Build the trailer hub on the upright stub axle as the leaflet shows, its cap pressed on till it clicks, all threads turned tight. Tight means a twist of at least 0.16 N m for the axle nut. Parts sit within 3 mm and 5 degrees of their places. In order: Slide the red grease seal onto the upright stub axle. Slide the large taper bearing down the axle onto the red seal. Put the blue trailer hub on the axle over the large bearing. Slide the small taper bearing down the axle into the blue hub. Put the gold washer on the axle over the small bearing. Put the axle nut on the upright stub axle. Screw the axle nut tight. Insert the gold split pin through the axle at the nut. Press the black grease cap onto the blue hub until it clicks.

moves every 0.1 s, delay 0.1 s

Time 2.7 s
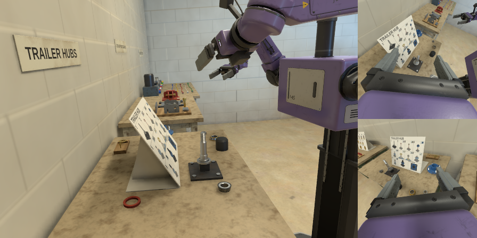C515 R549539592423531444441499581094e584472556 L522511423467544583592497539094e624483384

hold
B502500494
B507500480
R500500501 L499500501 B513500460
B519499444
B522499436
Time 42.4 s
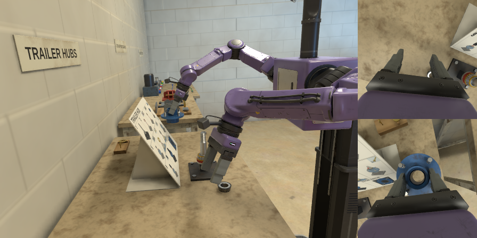C515 R488575564454589502504500600059e583500606 L514589409459591490477500597070e602531362

R556458459500498502500e529476502
R555461455e524476497
R552465450500498502500e517477492
R548468445e510477485
R543472440500498501500e501476477
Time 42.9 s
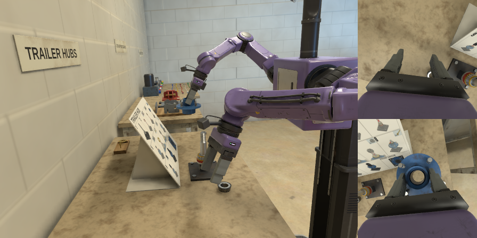C515 R509562547454589501502500600059e591491605 L514589409459591490477500597070e602531362

R537476435e494475468
R530480431500498502500e486476460
R523484427500498502500e480478451
R514488425500498502500e476481445
R507491423500498501500e473486439
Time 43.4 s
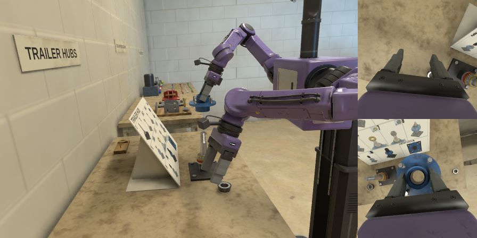C515 R522555521454589501500499600059e585481589 L514589409459591490477500597070e602531362

R500495423499498501500e473491436
R495497423499498501500e474497434
R490500424499498502500e475504432
R487502425e477510432
R485504432e481514437
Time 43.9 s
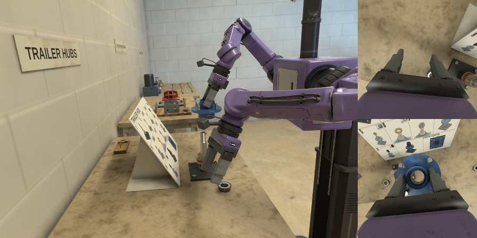C515 R520557490454589500498499600059e574481561 L514589409459591490477500597070e602531362

R486506441e485516445
R489505457e490514459
R494502472e494510473
R497497486e498504486
R500494494e500501494
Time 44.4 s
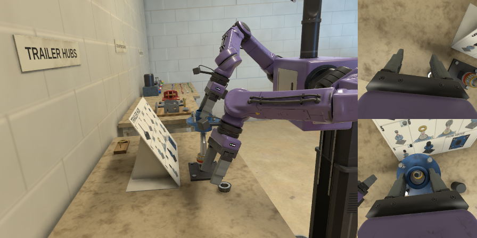C515 R515561470454589500498499600059e569487545 L514589408459591490477500597070e602531362

Re502499498
hold
R502494500
hold
hold
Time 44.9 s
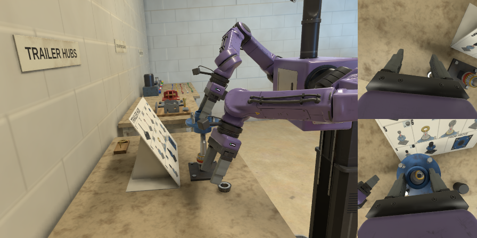C515 R515561469453588499498500600059e569487545 L514589408459591490477500597070e602531362

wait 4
R503494501
R504493501
hold
hold
hold
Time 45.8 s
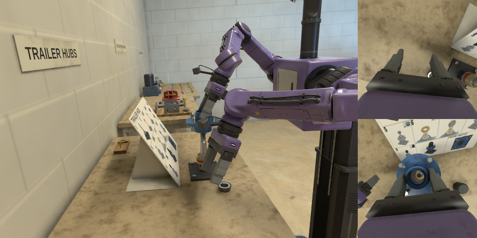C515 R515561469453588499498500600059e569487545 L514589408459591490477500597070e602531362

R502495500
hold
R502500501
R501508501500500499500
R501524502
R501541501e488515492
R502551501e487519490
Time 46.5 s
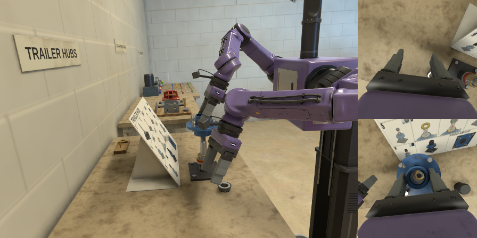C515 R515568469454589499498500600059e567490544 L514589409459591490477500597070e602531362

R503552501e487520488
R503543501e490518489
R503532501e493513491
R503522501e495510493
R503516501e497507494
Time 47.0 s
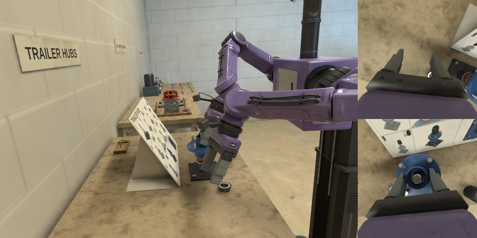C515 R514588469454589499498500600059e562497540 L514589408459591490477500597070e602531362

R503510501e498505496
Re500502497
hold
hold
hold
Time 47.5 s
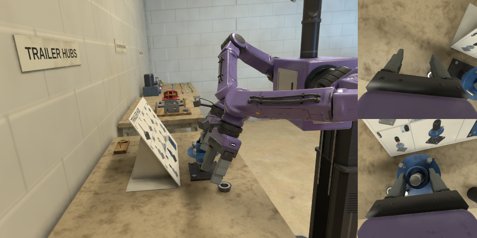C515 R515591469454589499498500600059e561499539 L514589409459591490477500597070e602531362

R502501501500499499518
hold
R502502501
hold
hold
hold
